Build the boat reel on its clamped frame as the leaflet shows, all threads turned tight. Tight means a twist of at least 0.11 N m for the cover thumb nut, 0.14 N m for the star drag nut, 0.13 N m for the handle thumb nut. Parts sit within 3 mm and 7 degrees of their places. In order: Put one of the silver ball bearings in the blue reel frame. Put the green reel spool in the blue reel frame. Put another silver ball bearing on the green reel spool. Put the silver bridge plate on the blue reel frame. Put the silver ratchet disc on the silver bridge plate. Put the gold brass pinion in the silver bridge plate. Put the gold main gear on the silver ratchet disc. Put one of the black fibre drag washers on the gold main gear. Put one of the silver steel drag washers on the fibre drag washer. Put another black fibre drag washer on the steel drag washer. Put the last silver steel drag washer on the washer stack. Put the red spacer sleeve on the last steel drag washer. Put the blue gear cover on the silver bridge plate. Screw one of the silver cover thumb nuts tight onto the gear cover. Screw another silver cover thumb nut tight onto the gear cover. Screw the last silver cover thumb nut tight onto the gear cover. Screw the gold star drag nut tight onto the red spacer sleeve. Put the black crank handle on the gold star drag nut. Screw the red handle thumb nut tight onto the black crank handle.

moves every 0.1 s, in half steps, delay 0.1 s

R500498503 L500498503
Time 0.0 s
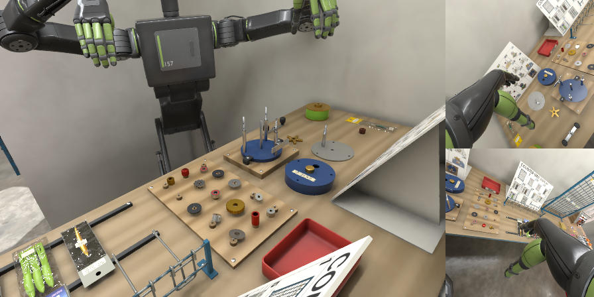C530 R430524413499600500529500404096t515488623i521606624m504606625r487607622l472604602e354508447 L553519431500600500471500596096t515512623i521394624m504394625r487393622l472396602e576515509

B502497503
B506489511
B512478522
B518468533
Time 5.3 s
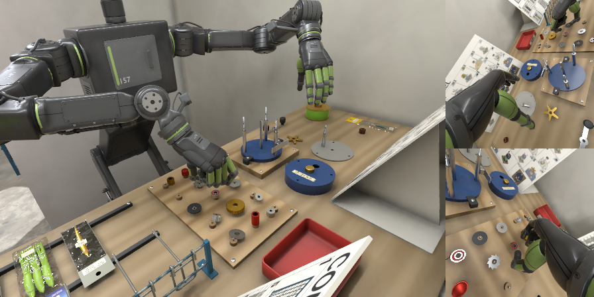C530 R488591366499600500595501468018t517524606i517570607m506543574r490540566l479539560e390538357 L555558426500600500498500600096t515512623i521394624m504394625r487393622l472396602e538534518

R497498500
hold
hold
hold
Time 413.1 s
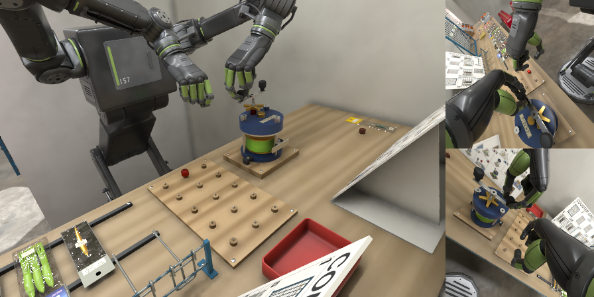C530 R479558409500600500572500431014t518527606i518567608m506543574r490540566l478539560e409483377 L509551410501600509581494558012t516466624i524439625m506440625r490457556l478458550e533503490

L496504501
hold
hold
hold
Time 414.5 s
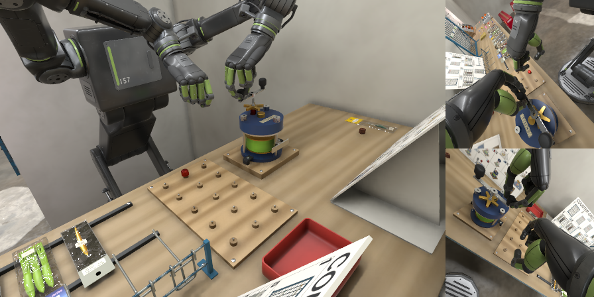C530 R479558409500600500572500431014t518527606i518567608m506543574r490540566l478539560e409483377 L509549410500600508581495558012t516466624i524439625m506439625r490457556l478458550e533502491

L497510500
L499508498
L498502501
hold
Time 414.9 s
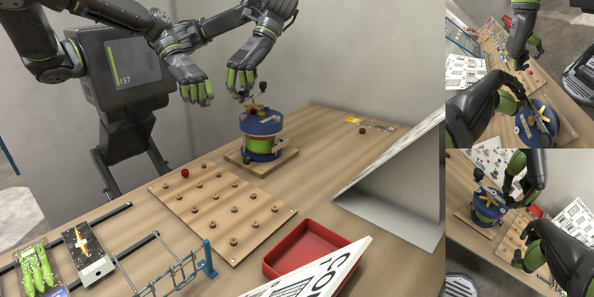C530 R479558409500600500572500431014t518527606i518567608m506543574r490540566l478539560e409483377 L509551410498600505581499558012t516466624i524439625m506439625r490457556l478458550e534504493

L497498502t502480492i497514495
L495498504
hold
L494498499
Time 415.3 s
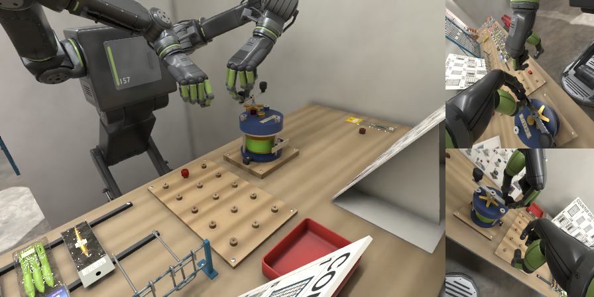C530 R479558409500600500572500431014t518527606i518567608m506543574r490540566l478539560e409483377 L509551410498600505581499559012t515466624i524439625m506439625r490457556l478458550e534504493

hold
L496500498
hold
L499500498
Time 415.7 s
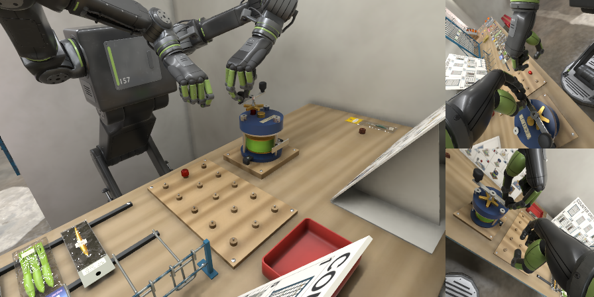C530 R479558409500600500572500431014t518527606i518567608m506543574r490540566l478539560e409483377 L509551410498600505581499559012t515466624i524439625m506439625r490457556l478458550e534504493

hold
L498504501
L497506502
L498506501
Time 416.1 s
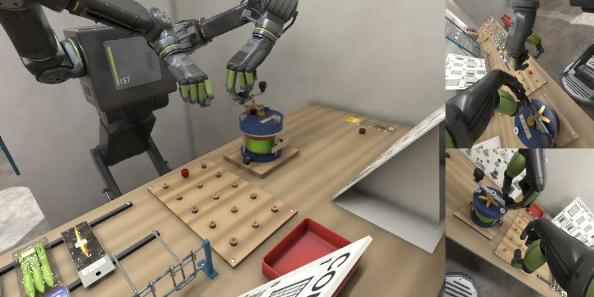C530 R479558409500600500572500431014t518527606i518567608m506543574r490540566l478539560e409483377 L509552410498600505581499558012t515466623i524438625m506439625r490457556l478458550e534504492

L498502501
hold
hold
hold
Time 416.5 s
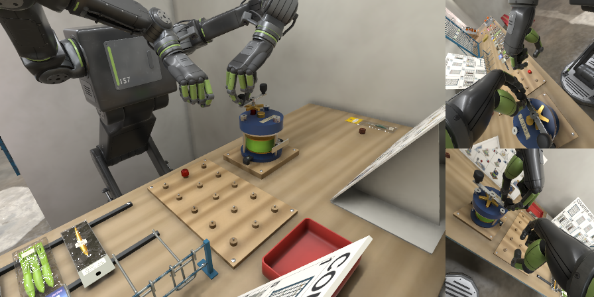C530 R479558409500600500572500431014t518527606i518567608m506543574r490540566l478539560e409483377 L509553410498600505581499558012t515466623i524439625m506439625r490457556l478458550e535505493

hold
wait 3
L496506501
L496514501
L497512500
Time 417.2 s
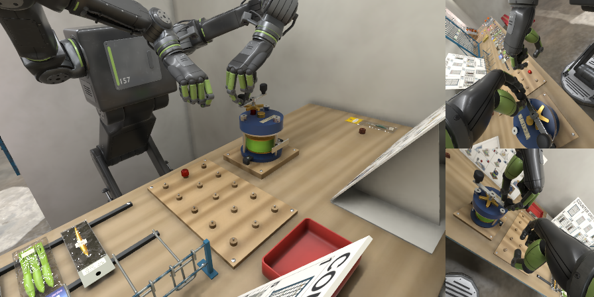C530 R479558409500600500572500431014t518527606i518567608m506543574r490540566l478539560e409483377 L509554410498600505581499558012t515466623i524439625m506439625r490457556l478458550e535505493

hold
hold
hold
L496498501t501490497i499507498m500505498
